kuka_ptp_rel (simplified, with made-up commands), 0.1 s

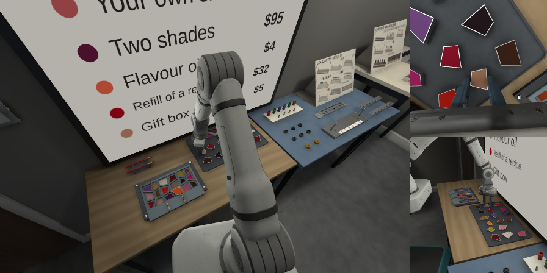R joints -7 47 107 0 26 -63, 573 60 23, 0 0 -100, -94 35 0, 30. Torso joints 484. Base. Camera 1 137 774, 66 -11 -74, -17 -99 0

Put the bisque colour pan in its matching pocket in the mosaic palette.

PTP_REL {A1 0.01, A2 -0.20, A3 0.06, A4 0.00, A5 0.13, A6 -0.01}
GRIP(0.1)
